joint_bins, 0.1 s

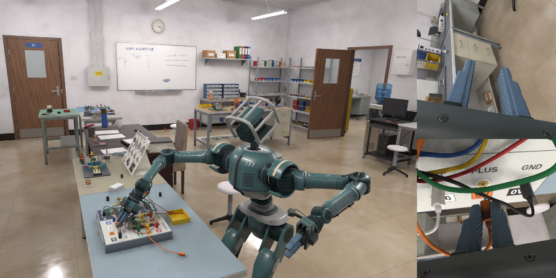R joints 89 45 -102 81 -119 48 -129, 664 -275 91, 63 1 -77, 0 100 1, 12. L joints 76 122 -87 126 -111 10 124, 398 502 233, 94 0 -35, -34 -20 -92, 30. Torso joints 352. Base. Camera 1234 1036 846, -63 -74 -23, -76 65 2

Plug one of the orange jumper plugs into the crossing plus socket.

127 128 128 128 127 128 129 0 128 128 128 128 128 128 128 69 128 128 128 128
